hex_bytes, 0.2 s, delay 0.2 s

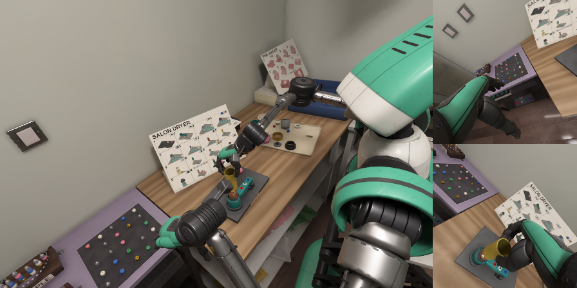R -36 593 611, 0 100 0, -85 0 53, 36, tips 14 21 125, 24 72 125, 6 72 125, -10 42 56, -22 42 51. L -150 521 294, 0 100 0, 85 0 -52, 96, tips 15 12 123, 21 -106 124, 4 -106 125, -13 -107 122, -28 -104 102. Base. Camera 799, -9 59 80, 99 15 0

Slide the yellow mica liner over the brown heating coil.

8057F58DA800800800C62800800800800800800800800800800800800800800800800800800800800800000800800800800800800800800800800800800800800800800800800
